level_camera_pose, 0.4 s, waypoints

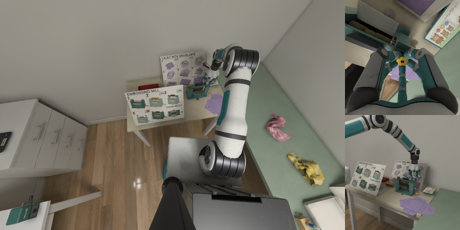R 315 769 697, 0 100 0, 96 0 -27, 21, tips 0 -18 145, 18 -5 146, 11 15 145, -12 15 145, -18 -6 146. Base. Camera 921, 0 90 44, 100 0 0
R579692424500600500596500473021t500500500i500500500m500500500r500500500l500500500 B500500500

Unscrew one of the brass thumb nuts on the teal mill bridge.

R579692424500600499585500553006t500513492i480506488m489485489r513484488l520506488
